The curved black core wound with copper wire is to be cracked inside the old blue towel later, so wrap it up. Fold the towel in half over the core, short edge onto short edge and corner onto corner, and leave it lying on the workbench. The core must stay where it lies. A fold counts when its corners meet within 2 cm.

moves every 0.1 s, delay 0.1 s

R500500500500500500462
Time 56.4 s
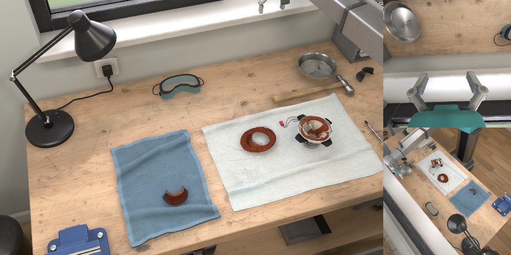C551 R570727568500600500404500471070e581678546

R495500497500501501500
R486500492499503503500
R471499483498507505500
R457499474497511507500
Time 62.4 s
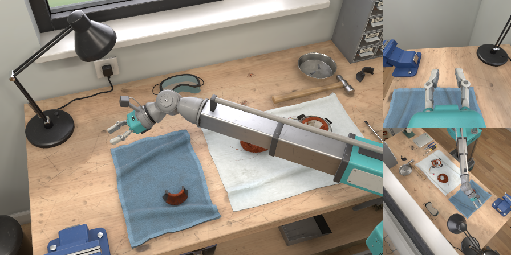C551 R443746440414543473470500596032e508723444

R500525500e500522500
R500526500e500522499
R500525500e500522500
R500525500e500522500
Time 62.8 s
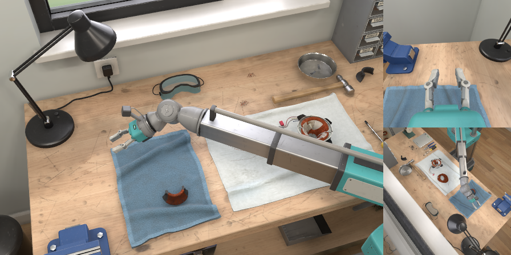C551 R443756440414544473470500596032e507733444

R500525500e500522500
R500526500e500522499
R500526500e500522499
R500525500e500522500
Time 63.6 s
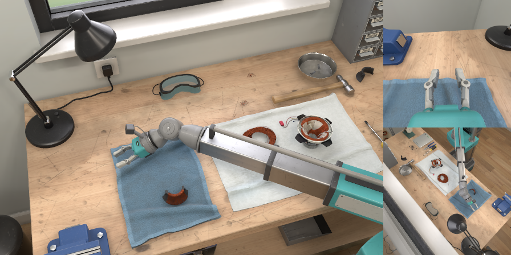C551 R443776440413542473470500596032e508756444

R500512500e501513500
R500506500e500507500
R500502500
hold
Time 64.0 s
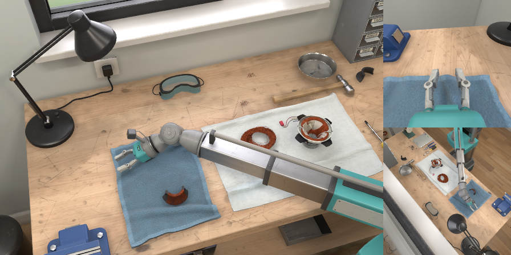C551 R443780440413542473470500596032e508759444

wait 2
R498501507
R495502517500500499500
R491502527
R489502534501500498500
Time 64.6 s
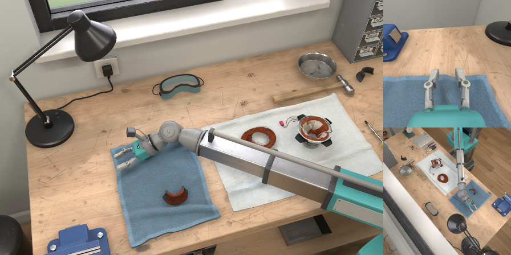C551 R442780444413542473470500595032e507760447

R488502536501500498500
R488502535501500498500
R491502528
R494501520500500499500
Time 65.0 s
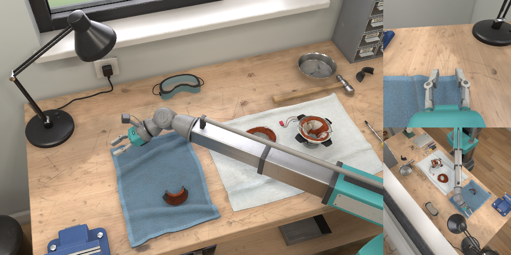C551 R437781459414544473470500595032e501760460

R497501511
hold
hold
hold
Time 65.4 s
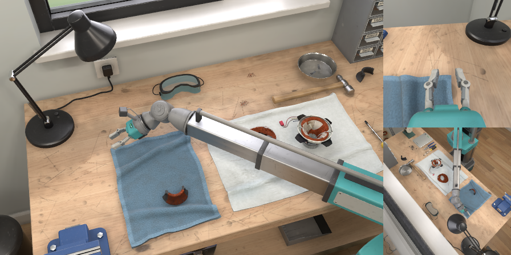C551 R435782464415545473470500595032e498760466

hold
R499505498501500496500
R499510497503500493500
R498514498503500490500
R499516499503500488500
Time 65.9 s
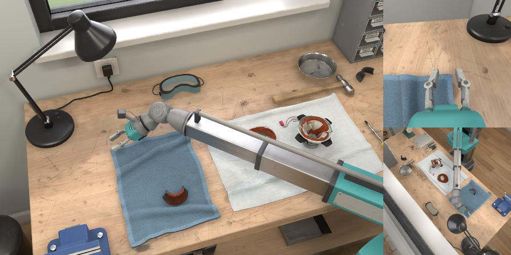C551 R435785463418551474470500595032e496760464

R500516499504500488500
R501515499504500489500
R500511499503500492500
R500507500502500495500
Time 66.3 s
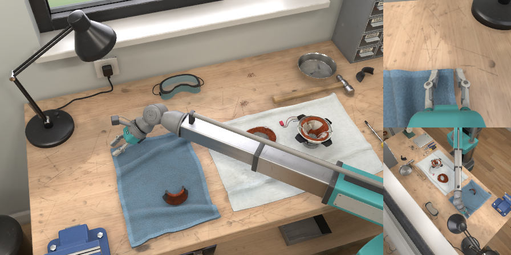C551 R435791463427564477470500595032e493759463

R500504500501500497500
hold
hold
R500504501501500499490
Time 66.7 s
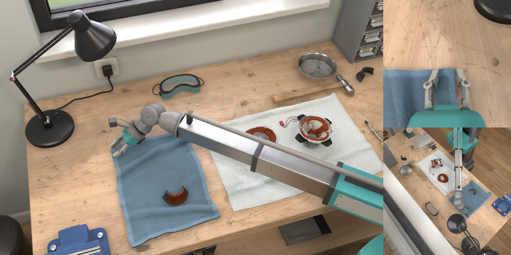C551 R435792462429567478471501596032e491759463

R500503501501500499490
R499503502502499499490
R499503503502499500490
R498504503502500500490
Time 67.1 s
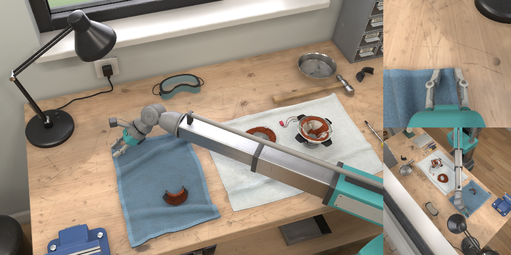C551 R435792462430567477470502595023e491759463

R498504503502500499490
R497504503502500499491
R497504504502500499494
R497504503502500499495
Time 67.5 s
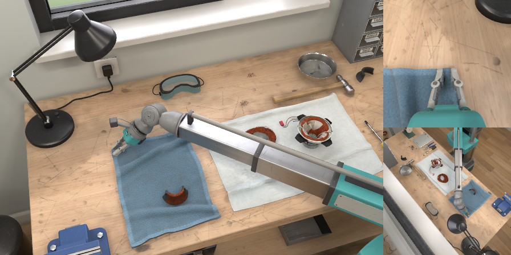C551 R436791462429567477470502595009e492759463

hold
hold
R497501503501501502500
R497496503500501505500
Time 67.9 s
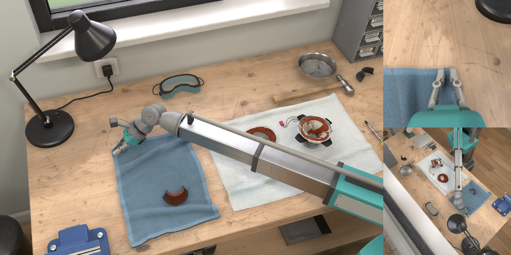C551 R436791462429567477470501595007e492759463

R497488500498500510500
R499479495496500514500
R502474491496500517500
R503472488495500518500
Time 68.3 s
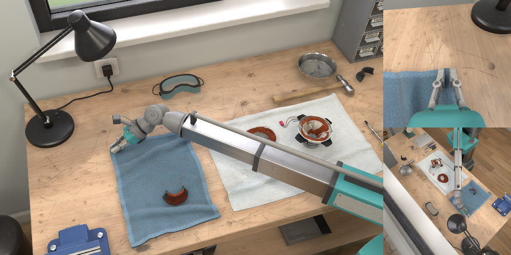C551 R435786461419554475470501596007e497759462

R504471482495500518500
R505470476494500518500
R508470467494500518500
R510471460495500517500
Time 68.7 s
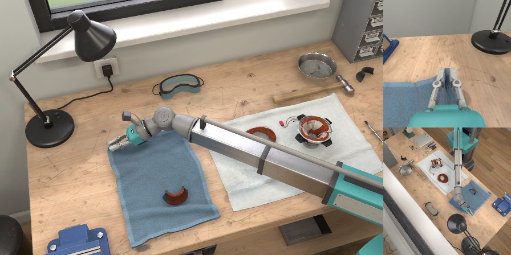C551 R437774453409529471470500595007e504759454

R511474455496500515500
R512479452496500512500
R512485450497500508500
R513490449498500506500
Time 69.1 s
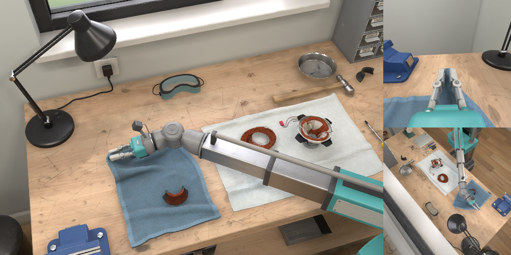C551 R441765436405511471470500596007e510759441

R513495450
R513500450500500500500
R512506450501500497500
R512511450502500494500
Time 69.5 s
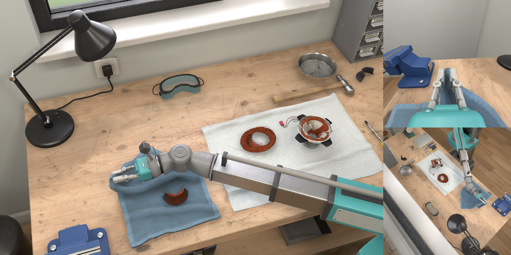C551 R447763411405507471471500596007e518759416

R512517452503499490500
R511523456504499487500
R509526463504500485500
R507527471505500484500
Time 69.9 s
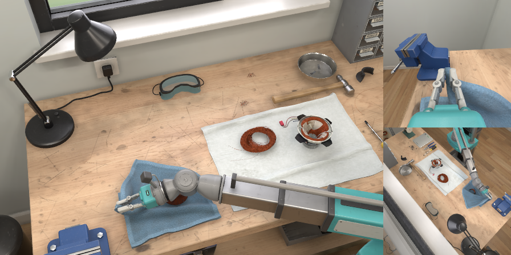C551 R452771391407523471470500595007e521759399

R506528478505500484500
R505527484505500483500
R503526489505500483500
R502524494505500484500
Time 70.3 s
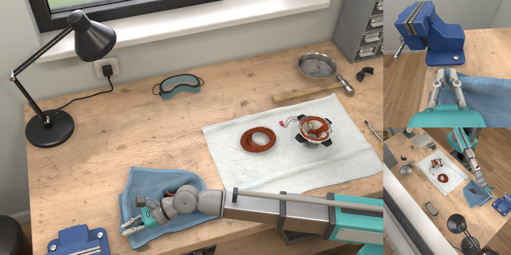C551 R454782382416547474471500596007e519759391

R501519498504500488500
R501512500502500492500
hold
hold
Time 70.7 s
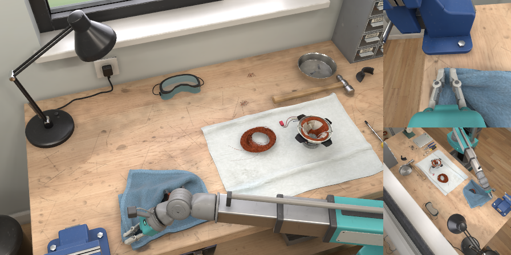C551 R455789381424561477471500596007e516759390

hold
R500500500500500500525
hold
hold
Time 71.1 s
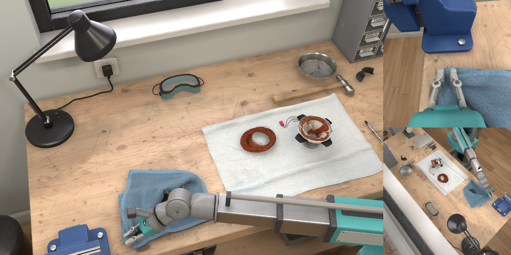C551 R455789381424561477471500596011e516759390

R500499499500500501500
hold
R500499499
R502500494
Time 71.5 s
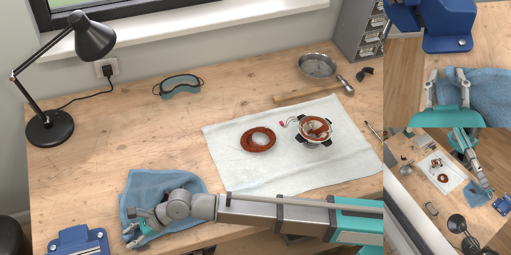C551 R455789381424560477471500596032e516759390

R504498488500500502500
R505491485498500506500
R504484487496500511500
R502478494495499515500
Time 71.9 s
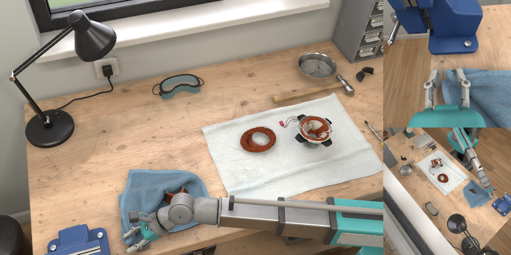C551 R456787377421557476471500596032e519759386

R499474504495499517500
R497472521495498517500
R495473535495496515500
R493480547496493511500
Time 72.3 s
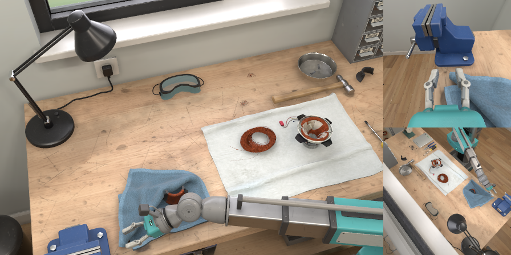C551 R456776381410533470468500595032e524759394

R493488551497492506500
R493495553499491503500
R493499552500489501500
R493501552500489500500
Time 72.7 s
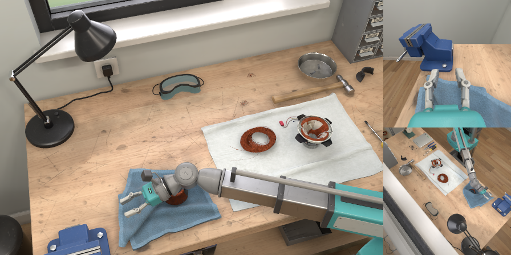C551 R453771399412525460458500591032e520759413

R493503552501490499500
R494508551502491496500
R494514550504492493500
R494520546507494490500
